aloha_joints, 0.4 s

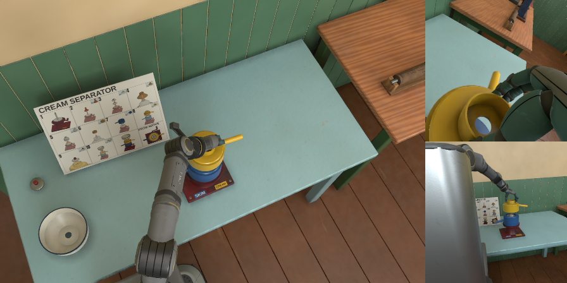R joints 46 10 14 100 -41 46 93, 428 -328 1004, 29 -4 -96, -13 -99 0, 54, tips 13 3 105, 18 70 105, 3 70 105. Torso joints 481. Base. Camera -70 -46 2266, 36 -22 -91, -42 -91 5
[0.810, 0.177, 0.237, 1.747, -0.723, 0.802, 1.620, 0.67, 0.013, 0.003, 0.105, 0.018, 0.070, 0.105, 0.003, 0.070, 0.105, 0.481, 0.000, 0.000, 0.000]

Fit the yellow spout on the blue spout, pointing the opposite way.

[0.780, 0.229, 0.212, 1.811, -0.814, 0.734, 1.734, 0.49, 0.014, 0.020, 0.104, 0.017, 0.060, 0.104, 0.004, 0.064, 0.104, 0.481, 0.000, 0.000, 0.000]
